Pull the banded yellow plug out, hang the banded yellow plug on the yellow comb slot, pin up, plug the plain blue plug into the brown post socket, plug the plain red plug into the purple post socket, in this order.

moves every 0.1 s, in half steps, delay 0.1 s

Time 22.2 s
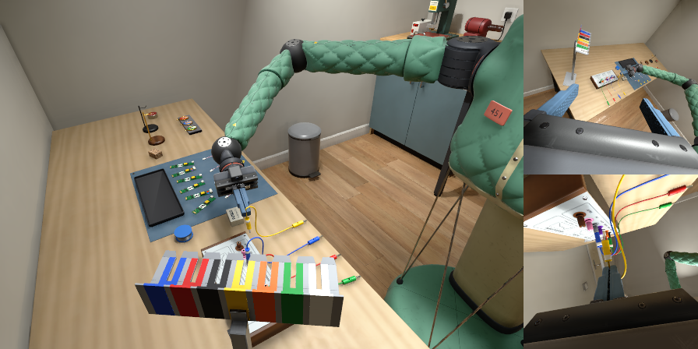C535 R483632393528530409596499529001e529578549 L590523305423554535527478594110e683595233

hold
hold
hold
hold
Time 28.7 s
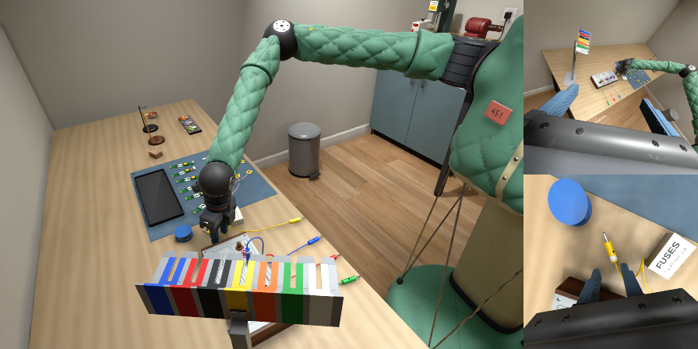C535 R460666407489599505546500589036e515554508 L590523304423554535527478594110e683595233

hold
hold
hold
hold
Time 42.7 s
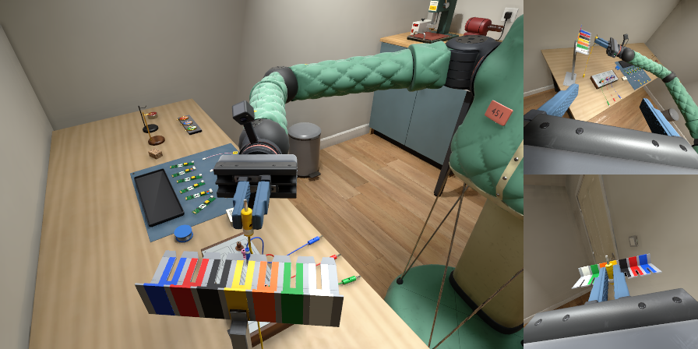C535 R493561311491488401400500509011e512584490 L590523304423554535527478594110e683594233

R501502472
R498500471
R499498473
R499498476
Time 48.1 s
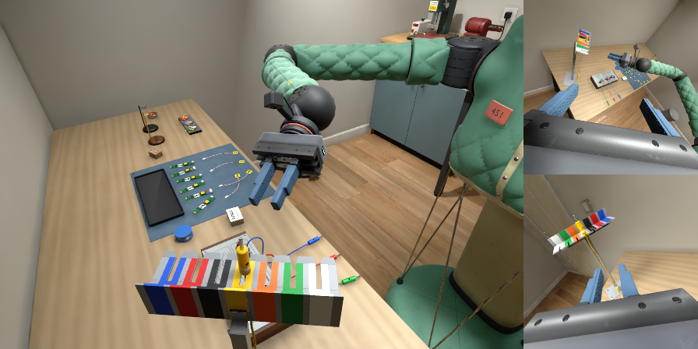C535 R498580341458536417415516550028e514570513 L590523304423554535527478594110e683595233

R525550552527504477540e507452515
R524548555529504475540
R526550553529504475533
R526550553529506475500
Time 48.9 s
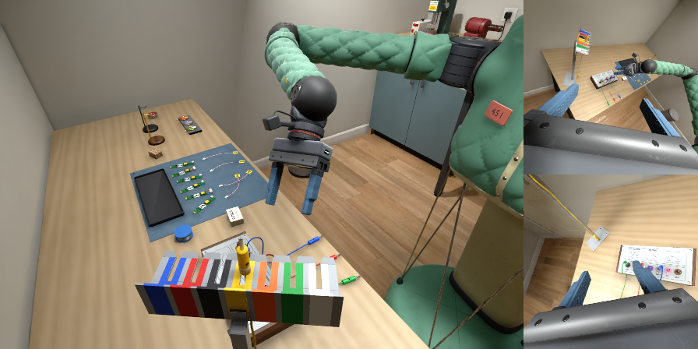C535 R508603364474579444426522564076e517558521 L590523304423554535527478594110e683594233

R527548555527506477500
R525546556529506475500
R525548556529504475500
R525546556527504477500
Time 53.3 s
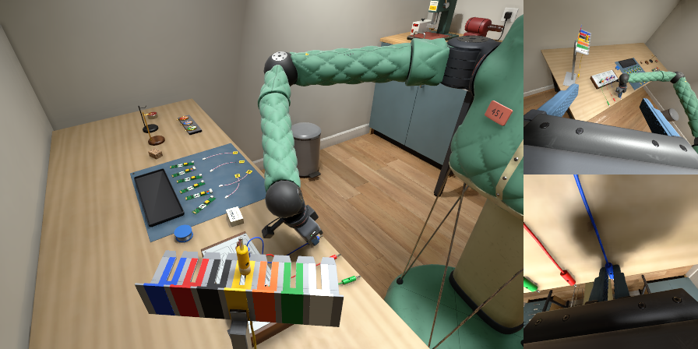C535 R527667402537590522449500586011e514578511 L590523304423554535527478594110e683594233

R492454499494500509500e500470503
R482442496489500519500
R472440493485500527500
R464448492483500531500
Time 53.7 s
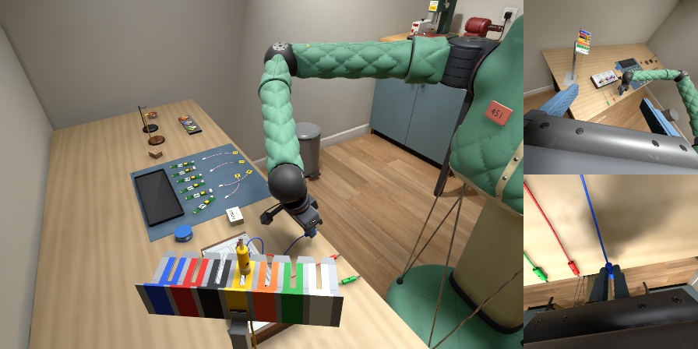C535 R523656401525596515449499586011e515570515 L590523304423554535527478594110e683594233

R457458493482500532500
R456464491482502532500
R454464490482502532500
R457462490482500532500e506480518
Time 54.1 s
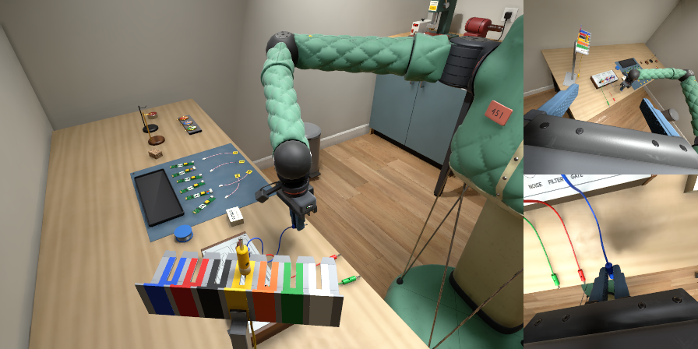C535 R513648398501600502450499587011e517564521 L590523304423554535527478594110e683594233

R458462492482500532500e507480515
R458460492482502532500e507486515
R458462492482502532500e507488515
R457460490482500532500e506492518
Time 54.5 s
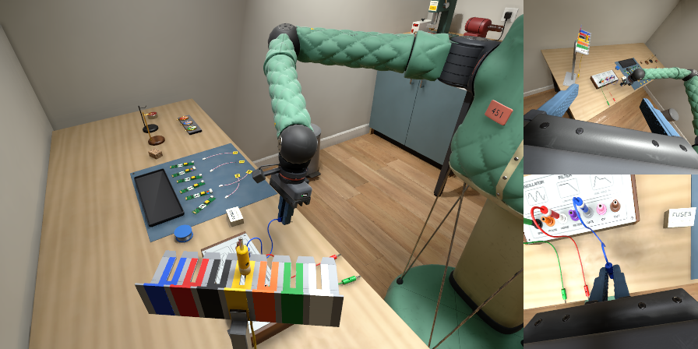C535 R504640396478597489451499587011e519559526 L590523304423554535527478594110e683595233

R456458491482500532500e506496518
R456458491481500535500
R458462492481500535500
R458470492482502532500
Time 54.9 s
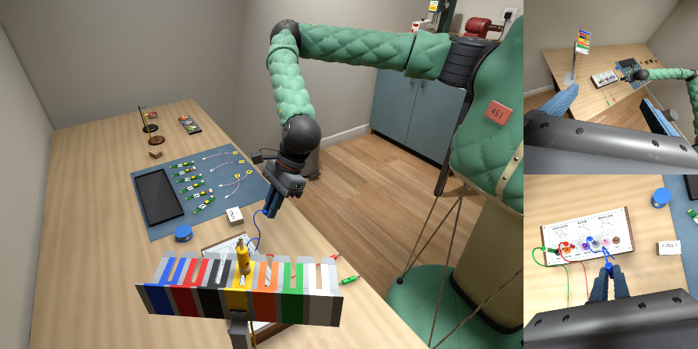C535 R494632394455586476451499587011e521559531 L590523304423554535527478594110e683595233

R456478491482502532500
R456490491480500533500e500528507
R456502491480500533500
R457514493482500532500
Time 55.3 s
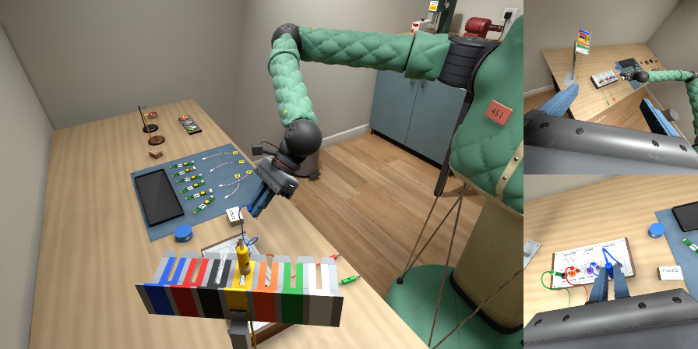C535 R484630391437569466452500588011e521564534 L590523304423554535527478594110e683595233

R457520493483502533500
R464526495483502531500e498558494
R472530496485500527500
R486534498489500519500
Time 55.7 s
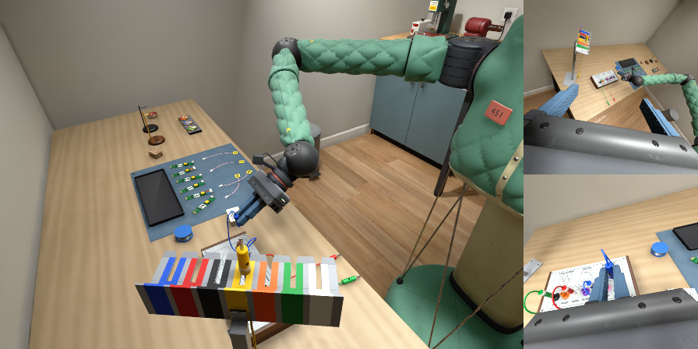C535 R476635389423549459453500588011e521576534 L590523304423554535527478594110e683595233

R497536502493500510500
R502526503496500505500
R502514503498500504500
R502506503
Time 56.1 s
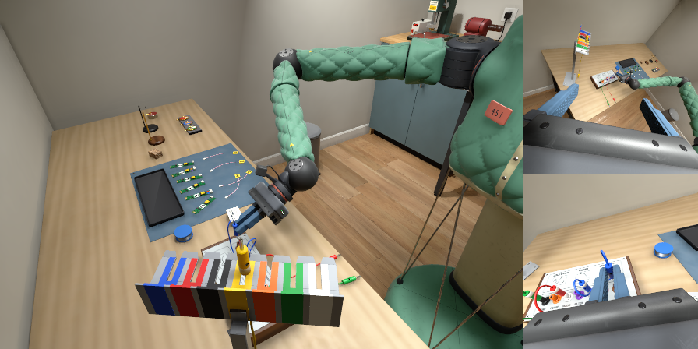C535 R475642389421544458453500588011e522583534 L590523304423554535527478594110e683595233

R500502503
R500502503
hold
hold
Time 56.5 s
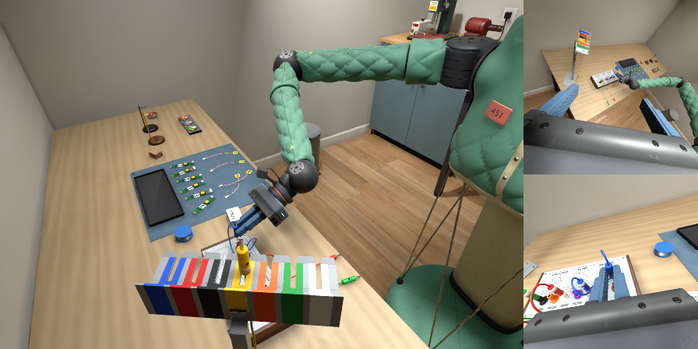C535 R475643389420543458453500588011e522584534 L590523304423554535527478594110e683595233

hold
R501498502
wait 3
R502500503e496494491
R502502503e497500492
R503504500e496504488
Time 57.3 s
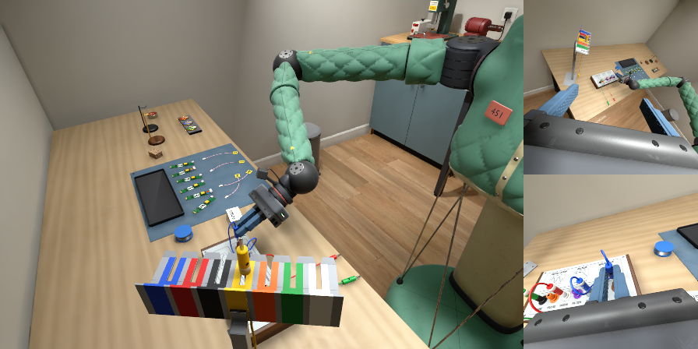C535 R475643389420543458453500588011e522583534 L590523304423554535527478594110e683595233

R501510502e497512490
R501510502e497512490
R501508502
R501508502
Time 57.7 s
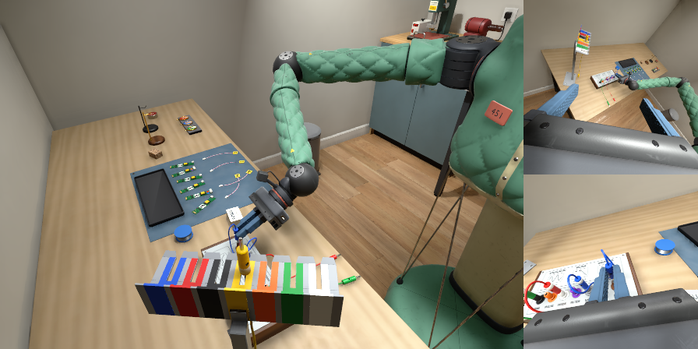C535 R475645389420543458453500588011e522584533 L590523305423554535527478594110e683595233

hold
hold
hold
R501506502
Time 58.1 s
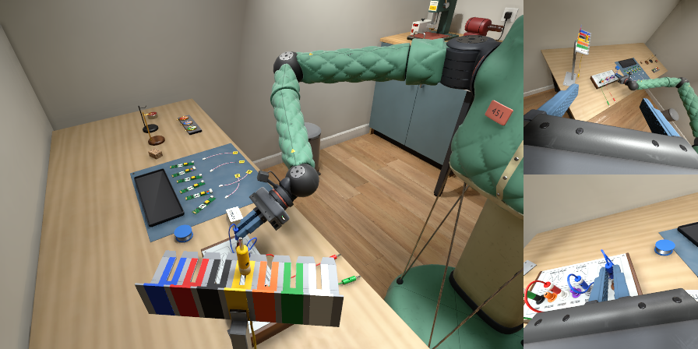C535 R475645389420542458453500588011e522585533 L590523304423554535527478594110e683595233

R501504502
R501498502
R501494502500500497500
R500496500
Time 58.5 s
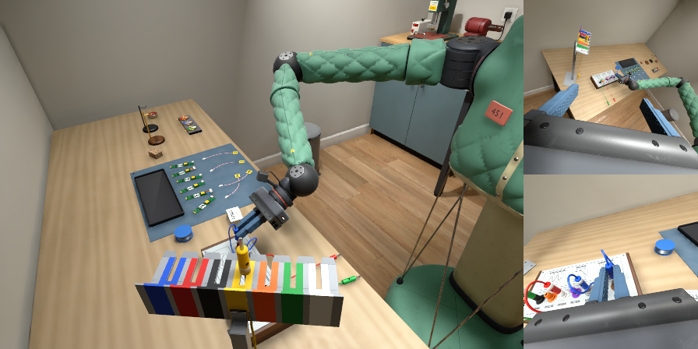C535 R475645389421544458453500588011e522584534 L590523304423554535527478594110e683595233

R500498500
R501502502
R501506502
hold
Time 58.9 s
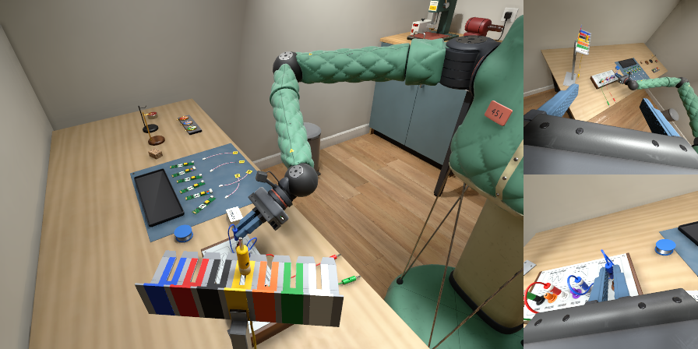C535 R475645389420543458453500588011e522585533 L591523305423554535527478594110e683595233

R501508502
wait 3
R501506502
R501504502
R502498503
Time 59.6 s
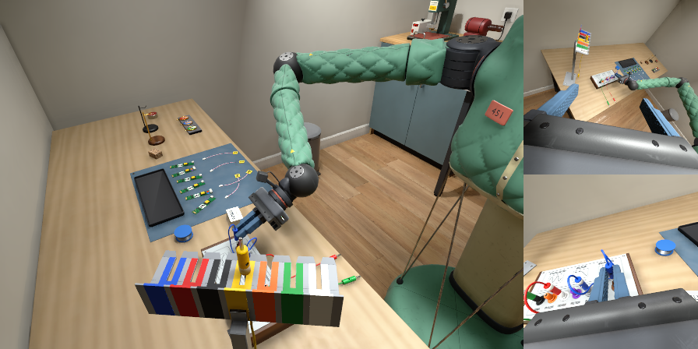C535 R475645389420543458453500588011e522585533 L590523304423554535527478594110e683595233

R502494503
R505494504
R508498504
R506504505
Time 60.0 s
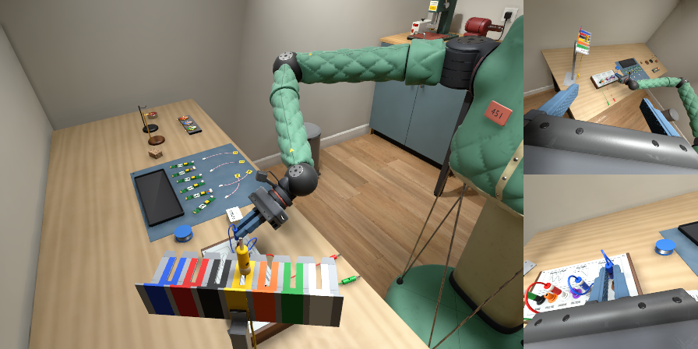C535 R476645389421544458453500588011e522585534 L590523304423554535527478594110e683595233

R504506505e497500492
R502506503e497500492
R501504502
hold
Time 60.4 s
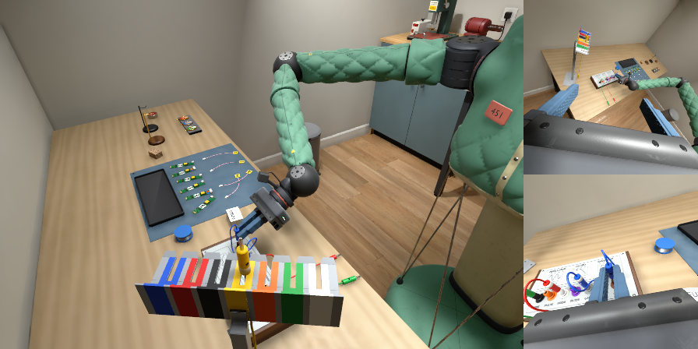C535 R476646390420543458453500588011e522585534 L590523304423554535527478594110e683595233

hold
R501502502
R501504502
R501508502
R501512502
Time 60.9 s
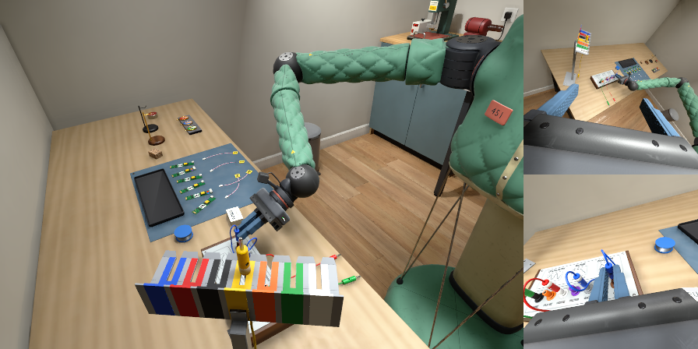C535 R476646390420543458453500588011e522586534 L590523304423554535527478594110e683595233

R501514502
R501512502
R501514502
R501516502
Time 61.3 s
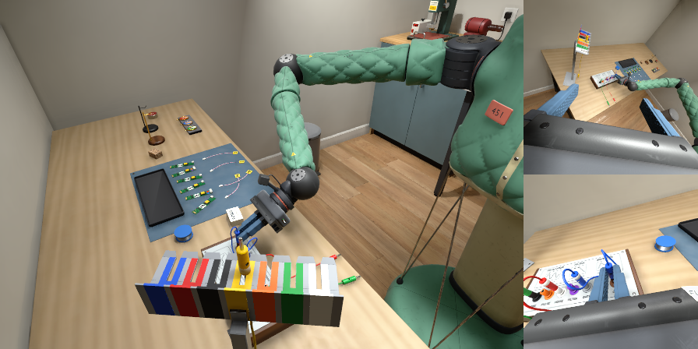C535 R476648390420543458453500588011e522587534 L591523305423554535527478594110e683595233

R501518502
R501512502
R501514502
hold
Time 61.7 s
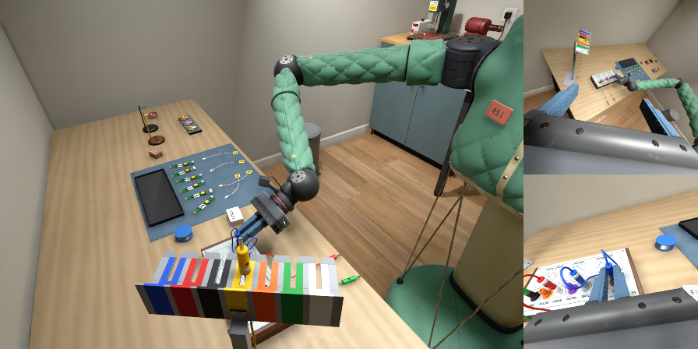C535 R476649390420542458453500588011e522588533 L590523304423554535527478594110e683595233

hold
hold
R501504502
R501498502e496492491
R501496502e496490491
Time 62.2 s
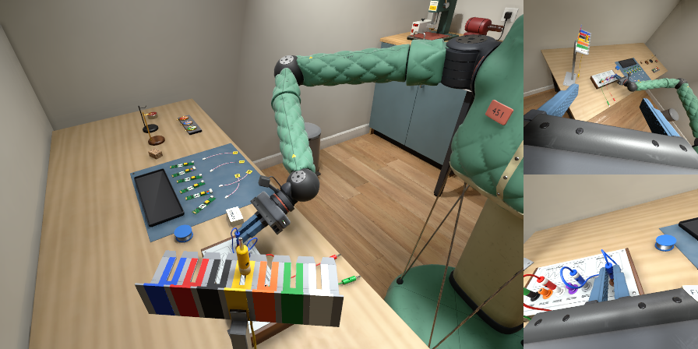C535 R476649390420543458453500588011e522587533 L590523304423554535527478594110e683595233

hold
hold
hold
hold
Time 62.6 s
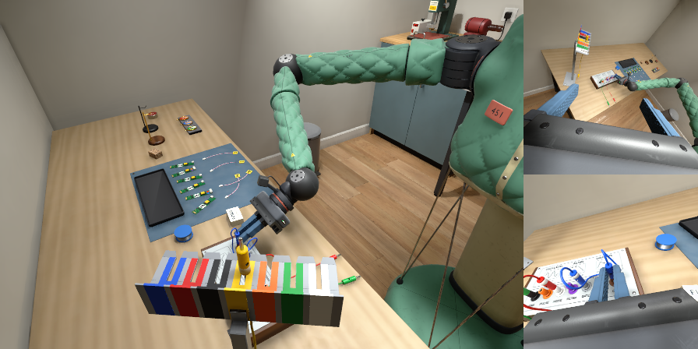C535 R476649390421544458453500588011e522586533 L590523304423554535527478594110e683595233

R501498502500500500510
hold
hold
hold
hold
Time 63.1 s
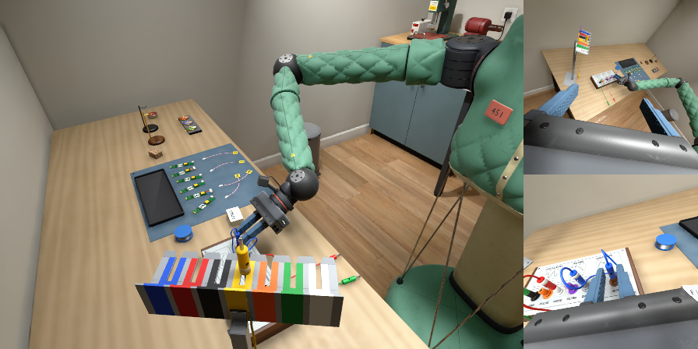C535 R476649389421544458453500588021e522586533 L590523304423554535527478594110e683595233

R505496504
R510494507
R524486515
R537478522
R551474524504500492500e504478515
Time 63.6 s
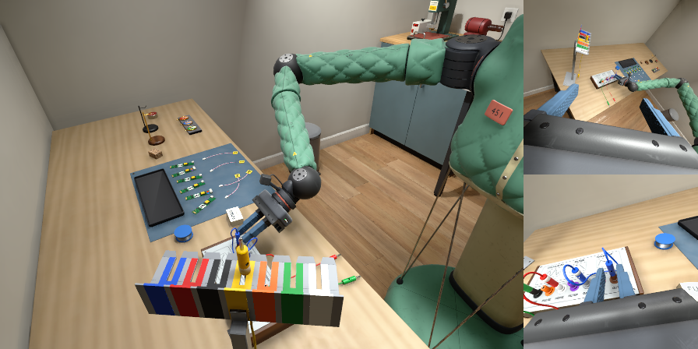C535 R479647391421544458453500588021e523586536 L590523304423554535527478594110e683595233

R559476518508500481500e498466501
R554486504513502475500e489462483
R546496498516502468500e486460468
R541500494516502465500
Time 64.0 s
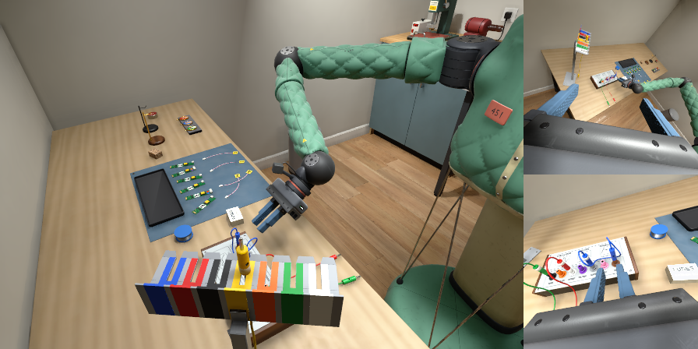C535 R491644394428558462454500589021e522578535 L591523304423554535527478594110e683595233

R542498493516502465540
R542500493517502467540
R544500494516500465540e487470460
R544500494516500465530e487470460
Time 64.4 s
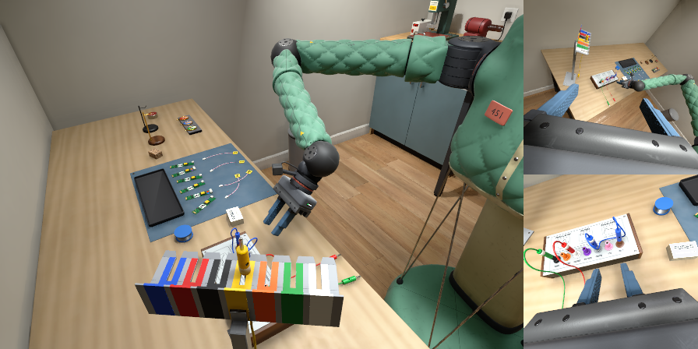C535 R500645392445578471455501589057e519571529 L590523304423554535527478594110e683594233

R542502496517502467500
R541504494517502467500
R544508494516502465500
R542510496516502465500
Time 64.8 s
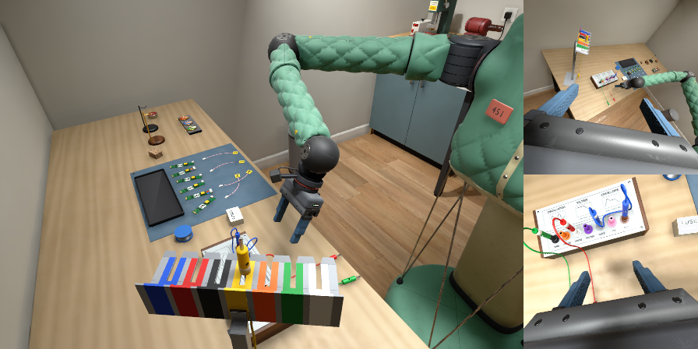C535 R509646390466593482456501590076e517567522 L590523304423554535527478594110e683595233

R542510496516500468500e488500459
R544512494516500468500
R546514495516502465500
R544516494516502465500
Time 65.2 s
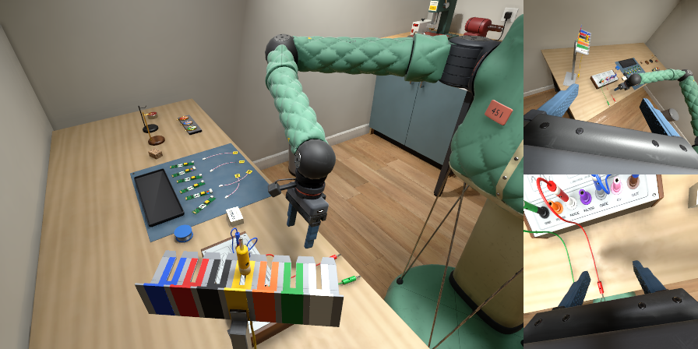C535 R518649388491599494458501591076e515568514 L590523304423554535527478594110e684594233

R542518496517502467500
R545520496517502467500
R545520496514502466500
R542518496514500466500e493530458
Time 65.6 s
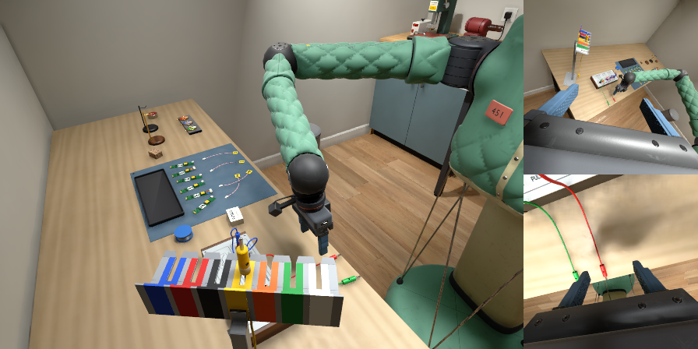C535 R527653387516598507459501591076e513574506 L590523304423554535527478594110e684594233

R539514495514500469500
R535512496513502475500
R526510498511502481500
R514504499506500488500
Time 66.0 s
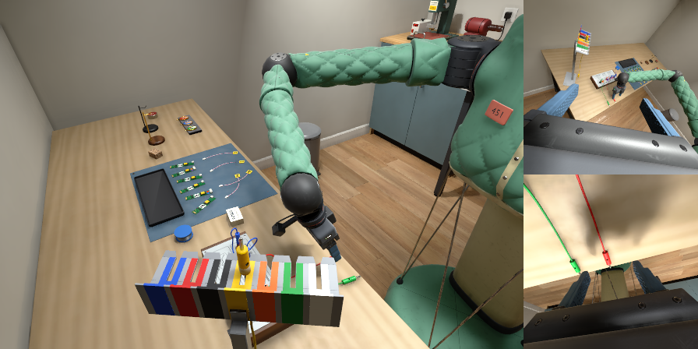C535 R535657385536592516460500592076e512579500 L590523304423554535527478594110e684594233

R508500501
R504498502
hold
hold
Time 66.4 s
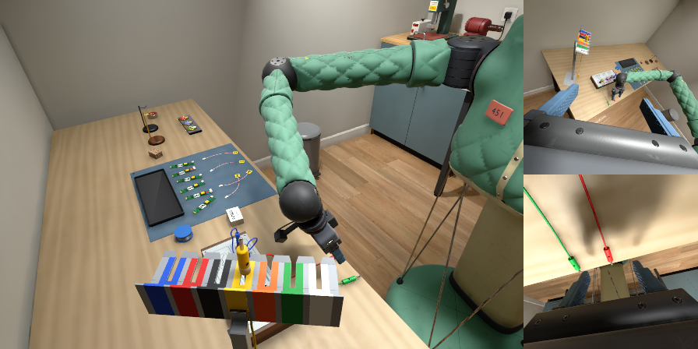C535 R536657385540590518460500592076e512580499 L590523305423554535527478594110e684594233

hold
R501500502500500500460
R501504502500500500460
R501512502500498500460
R500520503
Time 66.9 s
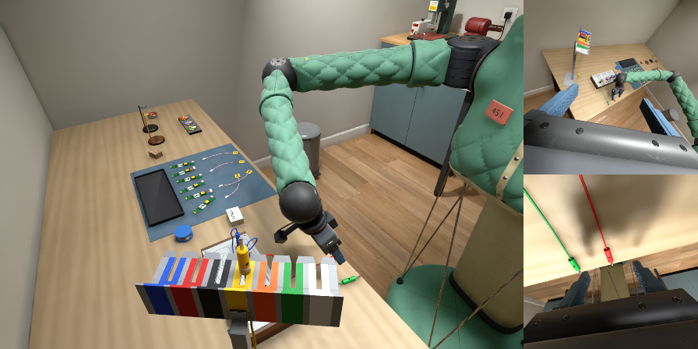C535 R536658385540590518460500592076e512580499 L590523304423554535527478594110e684594233

R500526503500498500500
R500530503500498500460
R501528504500498500475
R501520504
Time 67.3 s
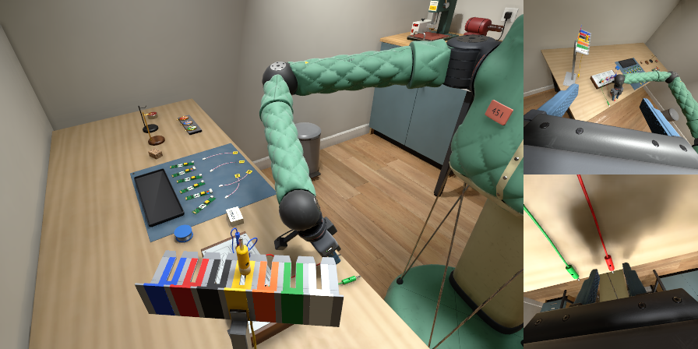C535 R536665385540590519458500591036e512584498 L590523304423554535527478594110e684594233

R501510502
R501504502
hold
R502498503500500500472
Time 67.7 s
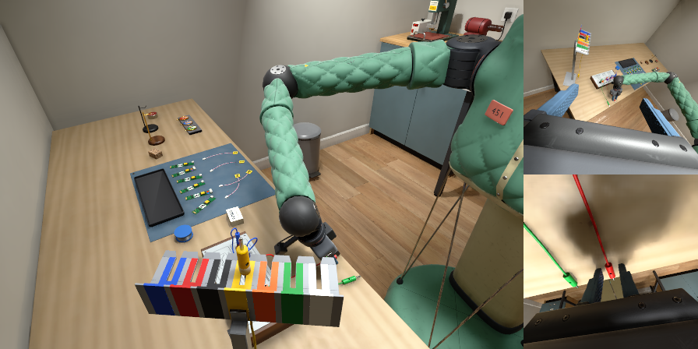C535 R536667385540590519458500591028e512585497 L590523304423554535527478594110e684594233

Re498496491
R501498502
hold
hold
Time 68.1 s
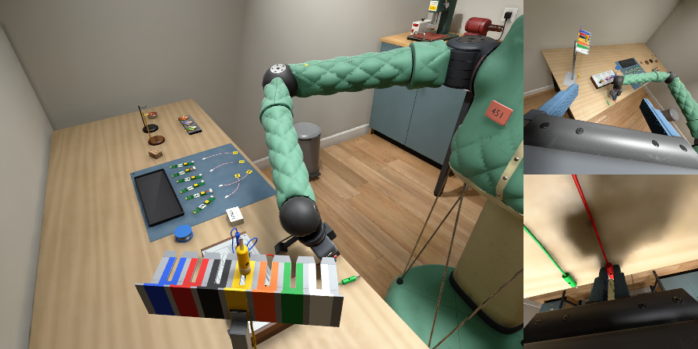C535 R536667385540590519458500591011e512584497 L590523304423554535527478594110e684594233

hold
R501494502498500501500
R498488501497500502500
R496470501495500506500
R492454499494500512500
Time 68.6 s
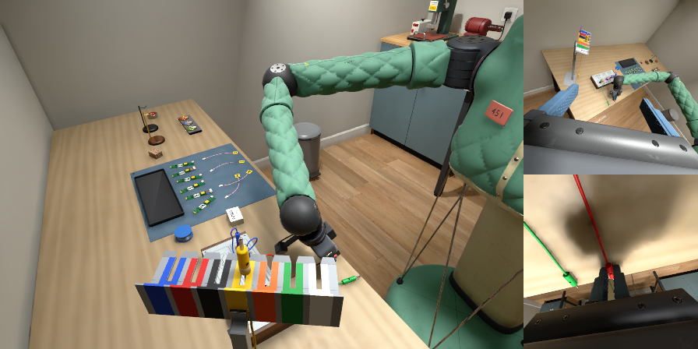C535 R536666385539590518458500591011e512583498 L590523304423554535527478594110e684594233

R482444496492498519500
R474440492487498525500
R464448490485498529500
R459458489482498532500e502462509
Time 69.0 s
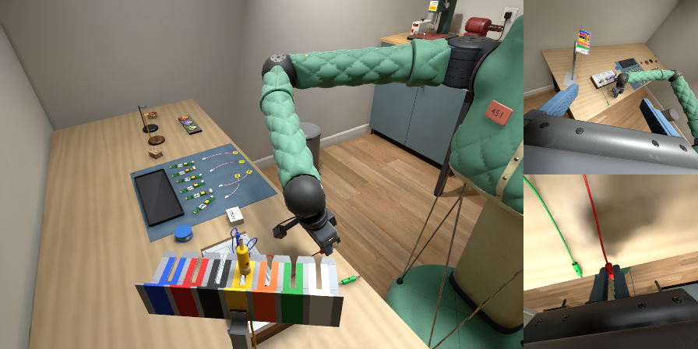C535 R531654384524596511457501590011e512574502 L590523304423554535527478594110e684594233

R457464487483498533500
R459464489483500533500
R459464489483500533500
R459462489483498533500
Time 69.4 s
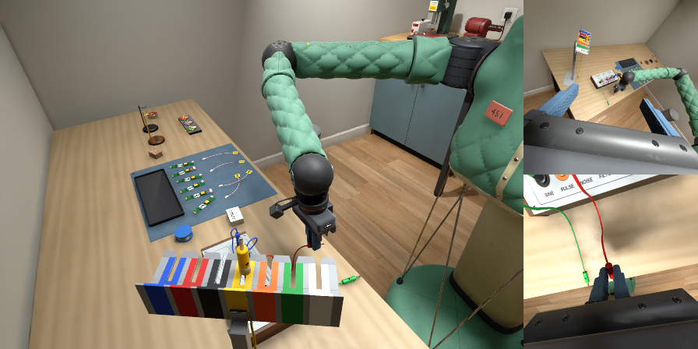C535 R522647381500600498456501590011e513566506 L590523304423554535527478594110e684594233

R459462489482498532500
R457460487483498533500e503480513
R460462488483498533500e502482503
R460460488483498533500e502488506
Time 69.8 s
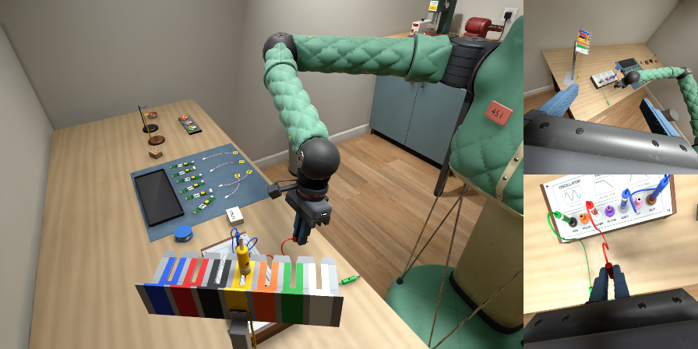C535 R512639377476596486454502589011e514561509 L590523305423554535527478594110e684594233

R459462489482498532500e503494510
R460464490482500532500
R460470490483500533500
R459478489483498533500
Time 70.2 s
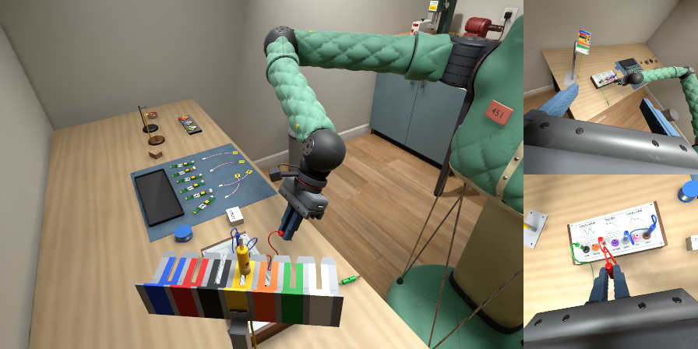C535 R503632375454585474453502588011e515560513 L590523304423554535527478594110e684594233

R459492489484498532500
R457502487483498533500e497532500
R457512487483498533500e496540495
R460520490482498532500e498552497
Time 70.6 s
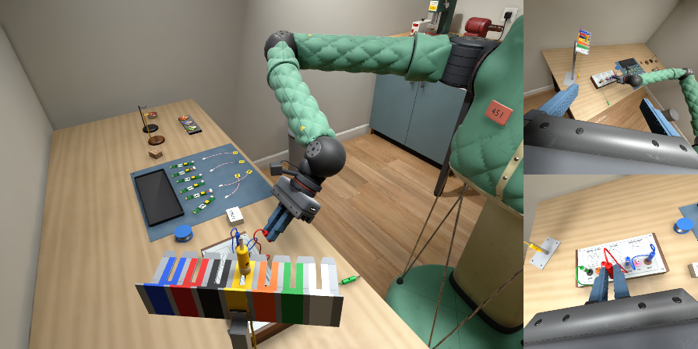C535 R494631371436567464451501587011e515566514 L590523304423554535527478594110e684594233

R464526492483500531500e496556495
R471532495485500527500
R486534498489498519500
R497536502494498512500
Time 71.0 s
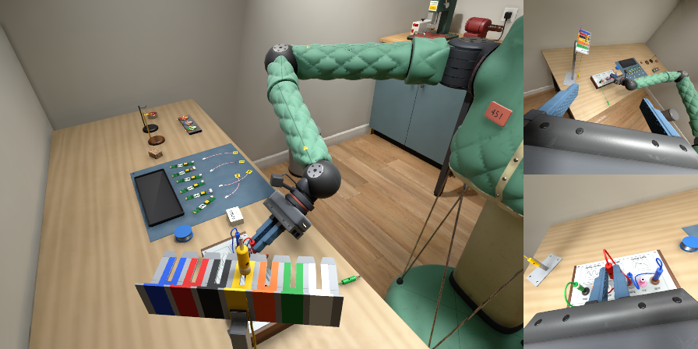C535 R486637369424549457451501587011e515577514 L590523304423554535527478594110e684594232

R502526503498500507500
R502514503
R501506502498500501500
R501504502
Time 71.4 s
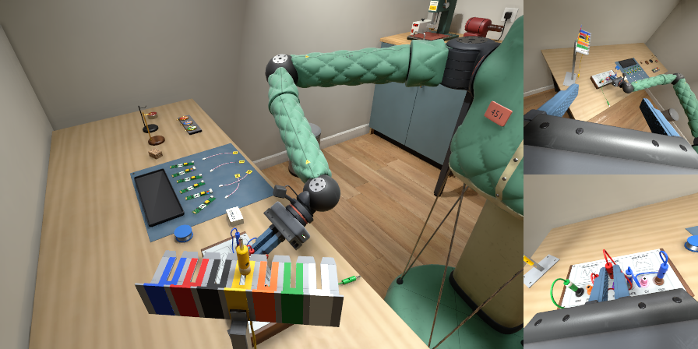C535 R486643369422544456450500587011e515582514 L590523304423554535527478594110e684594233

Re498500491
hold
R501498502
hold
